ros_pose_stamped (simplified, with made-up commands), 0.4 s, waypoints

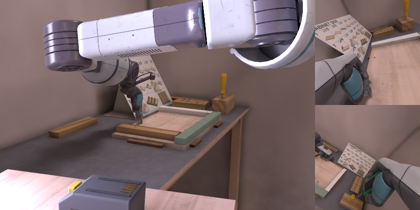R 731 -389 1314, -1 1 -100, 88 47 0, 35, tips 7 27 151, 29 79 154, 7 87 155. L 760 103 891, -8 -12 -99, -85 53 0, 0, tips 24 -46 133, 28 -67 135, 8 -55 81. Base. Camera -450 855 1259, 80 -56 -21, -57 -82 0
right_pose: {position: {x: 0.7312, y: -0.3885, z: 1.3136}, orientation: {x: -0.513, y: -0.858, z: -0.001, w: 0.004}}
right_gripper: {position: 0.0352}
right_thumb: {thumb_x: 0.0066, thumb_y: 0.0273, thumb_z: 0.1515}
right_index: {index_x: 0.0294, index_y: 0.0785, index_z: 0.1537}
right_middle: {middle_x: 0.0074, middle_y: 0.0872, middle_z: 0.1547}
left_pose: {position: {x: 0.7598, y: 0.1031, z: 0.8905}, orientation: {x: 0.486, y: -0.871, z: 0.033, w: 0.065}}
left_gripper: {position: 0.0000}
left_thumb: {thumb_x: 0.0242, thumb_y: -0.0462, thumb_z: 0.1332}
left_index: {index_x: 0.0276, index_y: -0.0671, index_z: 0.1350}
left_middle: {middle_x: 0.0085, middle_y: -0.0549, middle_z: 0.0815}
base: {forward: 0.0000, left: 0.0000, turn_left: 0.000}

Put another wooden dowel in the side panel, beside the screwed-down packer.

right_pose: {position: {x: 0.7308, y: -0.3884, z: 1.3148}, orientation: {x: -0.513, y: -0.858, z: 0.000, w: 0.003}}
right_gripper: {position: 0.0204}
right_thumb: {thumb_x: 0.0137, thumb_y: 0.0600, thumb_z: 0.1433}
right_index: {index_x: 0.0296, index_y: 0.0601, index_z: 0.1471}
right_middle: {middle_x: 0.0071, middle_y: 0.0704, middle_z: 0.1483}
left_pose: {position: {x: 0.7596, y: 0.1031, z: 0.8882}, orientation: {x: 0.486, y: -0.871, z: 0.033, w: 0.064}}
left_thumb: {thumb_x: 0.0252, thumb_y: -0.0497, thumb_z: 0.1311}
left_index: {index_x: 0.0276, index_y: -0.0651, index_z: 0.1340}
left_middle: {middle_x: 0.0085, middle_y: -0.0549, middle_z: 0.0805}
